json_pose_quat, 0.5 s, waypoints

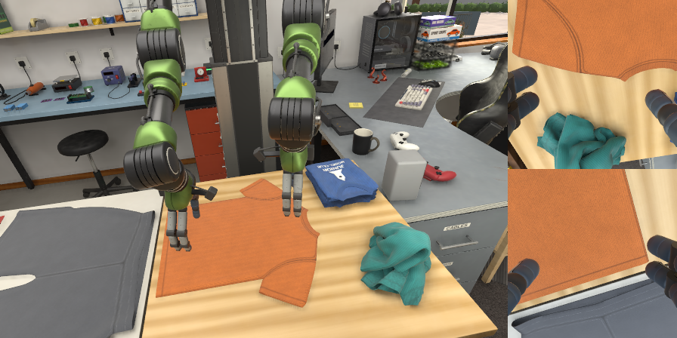R 606 -228 145, 0 0 -100, 96 -28 0, 87, tips 0 -53 146, 12 52 147, -12 52 147. L 611 24 199, 0 0 -100, -95 32 0, 88, tips 0 53 146, 12 -52 147, -12 -52 147. Base. Camera 1134 -121 632, -83 9 -55, 15 99 -7
{"right": {"position": [0.606, -0.228, 0.145], "rotation": [0.001, -0.801, -0.599, 0.002], "gripper": 0.087, "thumb": [0.000, -0.053, 0.146], "index": [0.012, 0.052, 0.147], "middle": [-0.012, 0.052, 0.147]}, "left": {"position": [0.611, 0.024, 0.199], "rotation": [0.000, 0.583, -0.812, 0.001], "gripper": 0.088, "thumb": [0.000, 0.053, 0.146], "index": [0.012, -0.052, 0.147], "middle": [-0.012, -0.052, 0.147]}, "base": [0.000, 0.000, 0.000]}

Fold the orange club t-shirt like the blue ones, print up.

{"right": {"position": [0.612, -0.235, 0.146], "rotation": [0.001, -0.892, -0.451, 0.002], "gripper": 0.045, "thumb": [0.000, -0.030, 0.146], "index": [0.012, 0.029, 0.147], "middle": [-0.012, 0.029, 0.147]}, "left": {"position": [0.614, 0.022, 0.202], "rotation": [-0.001, 0.416, -0.909, -0.001], "gripper": 0.048, "thumb": [0.000, 0.032, 0.146], "index": [0.012, -0.030, 0.147], "middle": [-0.012, -0.030, 0.147]}}
